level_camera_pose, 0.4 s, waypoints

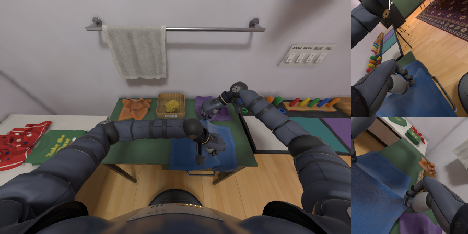R 177 537 413, -3 100 0, -100 -3 2, 0, tips 17 36 125, 22 50 126, 7 48 126, -13 47 122, -28 49 109. L 169 537 203, 4 100 0, -100 4 2, 0, tips 12 -47 121, 21 -44 123, 7 -55 129, -13 -47 122, -28 -49 109. Base. Head 0 52. Camera 1458, 0 79 62, 100 0 0
R544634353497600500400497502000t500500500i500500500m500500500r500500500l500500500 L542634301504600500400504502000t500500500i500500500m500500500r500500500l500500500 B500500500 E500500

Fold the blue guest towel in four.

R546623355497600500400497502000t503536482i497481491m498490494r500501500l500501500 L544623302503600500400503502000t507474485i497516491m498517490l500499500 E501500
